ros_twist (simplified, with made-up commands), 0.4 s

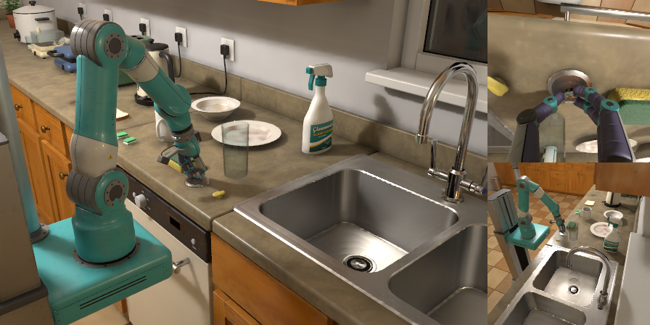R 362 82 194, 28 3 -96, -12 99 0, 12, tips 0 -13 122, 10 13 123, -10 12 123. Camera -276 -915 777, 57 71 -42, 78 -63 0

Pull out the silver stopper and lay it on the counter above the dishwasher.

twist: {linear: {x: 0.000, y: 0.000, z: 0.009}, angular: {x: 0.00, y: 0.00, z: 0.00}}
gripper: {position: 0.020}
thumb: {thumb_x: 0.000, thumb_y: -0.032, thumb_z: 0.008}
index: {index_x: 0.000, index_y: 0.028, index_z: 0.006}
middle: {middle_x: 0.000, middle_y: 0.027, middle_z: 0.006}
